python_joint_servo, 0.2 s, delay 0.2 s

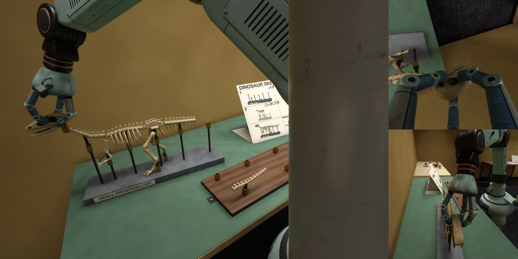R joints -36 31 67 9 52 -17, 527 440 276, 22 41 -89, 62 64 45, 31, tips 0 -22 145, 18 7 143, -24 15 146. Torso joints 284. Base. Camera -91 310 408, 82 -43 -39, -50 -86 -9
arm.servo_j([-0.633, 0.533, 1.170, 0.165, 0.903, -0.296])
arm.gripper.move(0.031)
arm.move_thumb(0.000, -0.022, 0.145)
arm.move_index(0.018, 0.007, 0.143)
arm.move_middle(-0.024, 0.015, 0.146)
torso.move(0.284)
base.move(0.000, 0.000, 0.000)

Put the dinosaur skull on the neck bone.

arm.servo_j([-0.633, 0.534, 1.175, 0.166, 0.896, -0.297])
arm.gripper.move(0.015)
arm.move_thumb(0.000, -0.019, 0.144)
arm.move_index(0.015, 0.009, 0.143)
arm.move_middle(-0.016, 0.007, 0.142)
